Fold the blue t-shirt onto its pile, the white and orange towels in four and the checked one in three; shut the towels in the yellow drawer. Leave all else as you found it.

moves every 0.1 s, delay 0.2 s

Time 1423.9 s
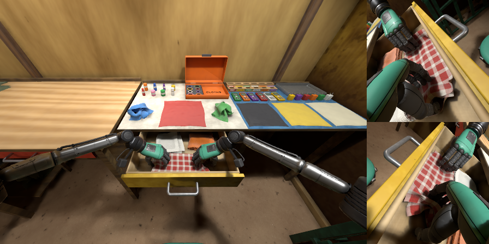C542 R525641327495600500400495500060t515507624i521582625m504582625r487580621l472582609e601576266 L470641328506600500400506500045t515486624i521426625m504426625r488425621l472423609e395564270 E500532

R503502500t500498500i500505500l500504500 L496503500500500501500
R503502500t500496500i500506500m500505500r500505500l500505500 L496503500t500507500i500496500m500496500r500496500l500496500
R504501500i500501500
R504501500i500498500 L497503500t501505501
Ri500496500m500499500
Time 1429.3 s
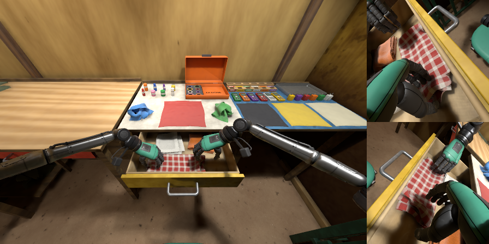C542 R526626327497600500400497500067t515506624i521587626m504588625r487588621l472590609e605569267 L461640328493600500400493499044t515482624i521424626m504424625r488425621l472424609e393561269 E500532

L496499499500500508500
L496500500500500508500m500499500
L496500500500500507500
L496500500500500507500
L497501500500500505500e503495505
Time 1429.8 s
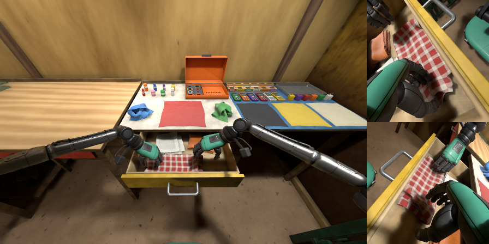C542 R526626327497600500400497500067t515506624i521587626m504588625r487588621l472590609e605569267 L459640328480598500402480499042t515482624i521424626m504424625r488424621l472422609e394559272 E500532

L498501500500500503500
L498501500500500502500i500499499
hold
hold
hold
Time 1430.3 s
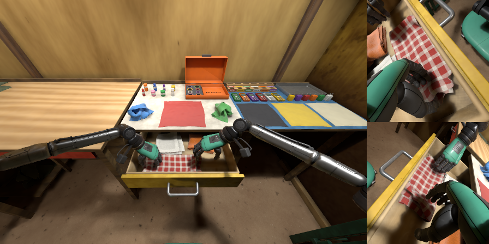C542 R526626327497600500400497500067t515506624i521587626m504588625r487588621l472590609e605569267 L458639328474597500403474499043t515482624i521424625m504424625r488424621l472422609e395557273 E500532

R499500500t500503500i500499500m500497500r500497500l501497500 Li500500501
R498500499t500505500i500497500m500495500r500495500l501495500
R496501499500500499500 Lm500501500
R494502498500500498500i500497500
R493502498500500497500t500502500i500500499
R492502498t500508500i500497500m500498500
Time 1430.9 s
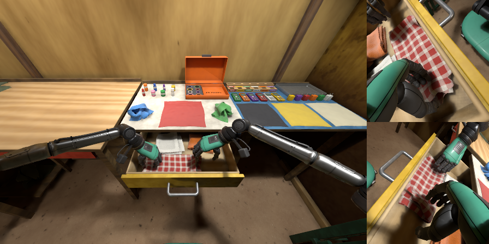C542 R525626327498600500400498500059t515510624i521585626m504583625r487584621l473585609e604570267 L458639328474596500404474499042t515482624i521424625m504424625r488424621l472422609e395557273 E500532

R492502498500500498500t500501500i500500499m500499500
R492503498500500497500t500499500i500498500
R493503498500500497500 Li501500500
R493503498500500498500
R493502498500500497500
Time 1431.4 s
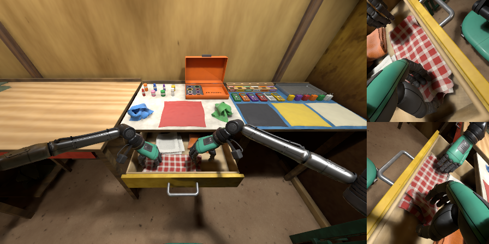C542 R521628326503600500400503500055t515513624i521583625m504582625r487583621l473585609e602570269 L458639328474596500404474499042t515482624i521424625m504425625r488424621l472422609e395557273 E500532

R492502498500500497500
R492503498500500498500 Lm500499500
R493503498500500498500
R494503498500500497500 Li500499500
R493503498500500497500
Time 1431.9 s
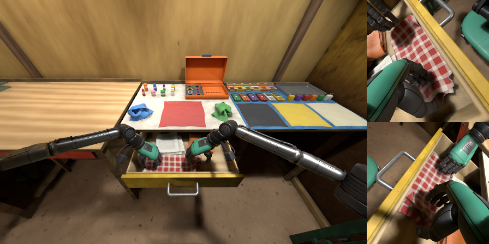C542 R517629325507600500400507500055t515512624i521582625m504582625r487583621l473585609e599571271 L458639328474596500404474499042t515482624i522425625m504424625r488424621l472422609e395557273 E500532

R493504498500500498500
R493504499500500498500t500503500i500497500m500497500r500497500l499496500 Li499499500
R494504499500500498500i500498500m500499500r500495500l499495500 Li499500501
R494504499500500498500t501515498i500493499m500496499
R495504498500500498500t500503500i500497500m500497500r500497500l500498500
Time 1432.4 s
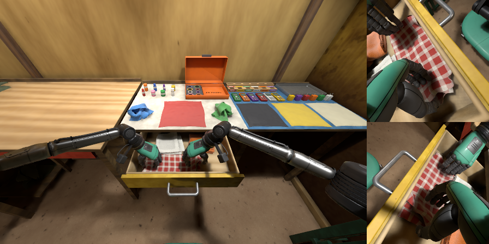C542 R514631324512599500401512500053t515513624i521581625m504581625r487582622l473583609e596572273 L458639328474596500404474499043t515482624i521424625m504424625r488424621l472422609e395557273 E500532

R495504498500500498500t501510499i500494500m500496500
R496505499500500498500t500495501i500501501m500499501 Li500499500
R497505499500500498500
R498505500500500498500 Li500498500
R498504500500500498500
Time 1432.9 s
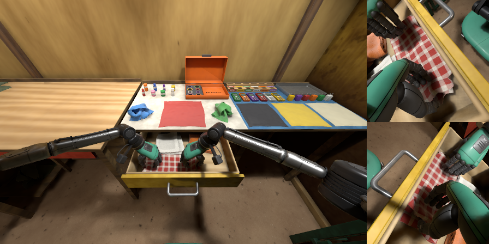C542 R511634323515599500401515500041t516520624i521576625m504577625r487578622l472580609e594573275 L458639328474596500404474499042t515482624i521425626m504424625r488424621l472422609e395557273 E500532

R499504499
R500504499500500499500
R501504499500500498500
R501504500
R502504500500500499500
